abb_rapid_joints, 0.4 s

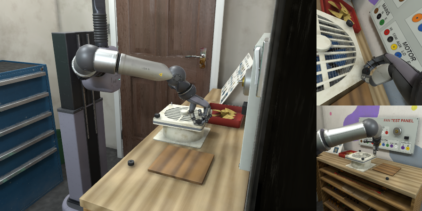R joints 117 50 53 86 -70 -40 -2, 595 -191 108, 0 -1 -100, 87 50 -1, 15, tips 12 25 104, 20 53 105, 5 53 104, -9 34 51. Torso joints 696. Base. Camera 777 -1035 463, -36 87 -33, 92 38 0
MoveAbsJ [117.5,50.3,52.9,86.4,-70.4,-39.9,-2.4], vmax, fine, tool0;
g_MoveTo 14.8;
Set_thumb [11.6,25.4,103.5];
Set_index [20.4,52.8,105.0];
Set_middle [4.6,53.0,104.4];
Set_ring [-8.6,34.2,51.0];
Set_torso [696.4];
Set_base [0.0,0.0,0.0];

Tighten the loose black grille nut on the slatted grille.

MoveAbsJ [129.4,37.8,36.9,94.9,-97.5,-45.7,71.5], vmax, fine, tool0;
g_MoveTo 0.5;
Set_thumb [14.7,36.4,100.5];
Set_index [19.0,45.7,103.0];
Set_middle [4.8,47.4,102.0];
Set_ring [-8.6,34.7,48.7];
Set_torso [695.4];
Set_base [0.1,0.2,0.0];
